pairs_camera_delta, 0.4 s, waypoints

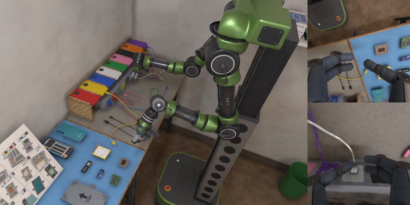R -140 -178 1682, -28 64 72, -25 68 -69, 21, tips 0 -20 130, 12 18 131, -12 18 131. L -64 192 1171, -16 71 69, -66 44 -61, 18, tips 0 18 129, 12 -17 131, -12 -17 131. Base. Camera 1063, 9 -73 -68

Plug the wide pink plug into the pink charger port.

R: position x=+24 y=+5 z=-55 rotation rx=-0.4 ry=+0.6 rz=-1.7 grip=+3 thumb thumb_x=+0 thumb_y=-1 thumb_z=-1 index index_x=+0 index_y=+2 index_z=+0 middle middle_x=+0 middle_y=+2 middle_z=+0 | L: position x=+1 y=+0 z=+0 grip=-1 thumb thumb_x=+0 thumb_y=+0 thumb_z=+0 index index_x=+0 index_y=+1 index_z=+0 middle middle_x=+0 middle_y=+0 middle_z=+0 | base forward=+0 left=+0 turn_left=-0.1
